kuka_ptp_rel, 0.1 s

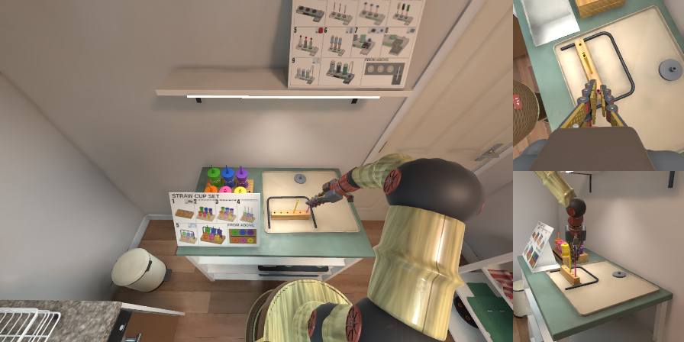R joints 25 0 51 89 36 50 -122, 524 -91 154, 14 43 -89, 95 -32 0, 6. Torso joints 276. Base. Camera 56 190 916, 67 0 -74, 1 -100 0

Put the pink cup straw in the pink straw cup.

PTP_REL {A1 0.04, A2 -0.96, A3 -0.94, A4 0.37, A5 -0.75, A6 1.24, A7 1.13}
GRIP(0.5)
